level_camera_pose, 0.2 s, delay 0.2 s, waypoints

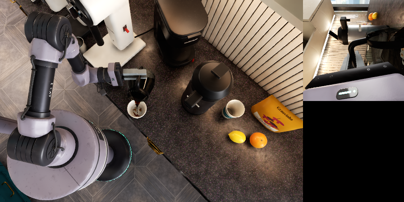R -32 848 341, 100 -3 1, 3 97 -24, 16. Camera 1083, 0 97 25, 100 0 0
R492712335600497501503597476016

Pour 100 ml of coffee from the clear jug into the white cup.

R492711333600496501504598481000
